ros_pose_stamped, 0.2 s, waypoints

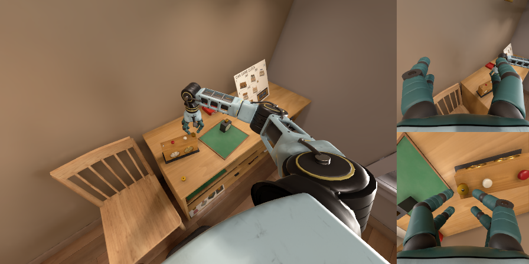R 537 -285 149, 0 0 -100, 38 93 0, 32, tips 19 -24 131, 19 24 131, -19 23 131, -19 -24 131. L 436 197 561, 79 -60 -14, -61 -79 -1, 112, tips 19 66 131, 19 -66 131, -19 -66 131, -19 66 131. Base. Head -33 48. Camera 119 -43 672, 55 -37 -75, -55 -83 0
right_pose: {position: {x: 0.5374, y: -0.2851, z: 0.1493}, orientation: {x: 0.193, y: 0.981, z: 0.000, w: 0.001}}
right_gripper: {position: 0.0320}
right_thumb: {thumb_x: 0.0190, thumb_y: -0.0239, thumb_z: 0.1309}
right_index: {index_x: 0.0186, index_y: 0.0243, index_z: 0.1315}
right_middle: {middle_x: -0.0186, middle_y: 0.0234, middle_z: 0.1308}
right_ring: {ring_x: -0.0186, ring_y: -0.0242, ring_z: 0.1308}
left_pose: {position: {x: 0.4359, y: 0.1971, z: 0.5612}, orientation: {x: 0.715, y: -0.245, z: 0.621, w: 0.209}}
left_gripper: {position: 0.1117}
left_thumb: {thumb_x: 0.0186, thumb_y: 0.0661, thumb_z: 0.1310}
left_index: {index_x: 0.0186, index_y: -0.0662, index_z: 0.1310}
left_middle: {middle_x: -0.0186, middle_y: -0.0662, middle_z: 0.1310}
left_ring: {ring_x: -0.0186, ring_y: 0.0662, ring_z: 0.1310}
base: {forward: 0.0000, left: 0.0000, turn_left: 0.000}
head: {pan: -0.584, tilt: 0.845}

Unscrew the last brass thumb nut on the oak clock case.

right_pose: {position: {x: 0.5373, y: -0.2866, z: 0.1417}, orientation: {x: 0.219, y: 0.976, z: 0.000, w: 0.000}}
right_index: {index_x: 0.0186, index_y: 0.0243, index_z: 0.1314}
right_middle: {middle_x: -0.0186, middle_y: 0.0228, middle_z: 0.1308}
right_ring: {ring_x: -0.0186, ring_y: -0.0234, ring_z: 0.1309}
left_pose: {position: {x: 0.4354, y: 0.1971, z: 0.5614}, orientation: {x: 0.715, y: -0.245, z: 0.621, w: 0.208}}
base: {forward: -0.0001, left: -0.0001, turn_left: 0.000}
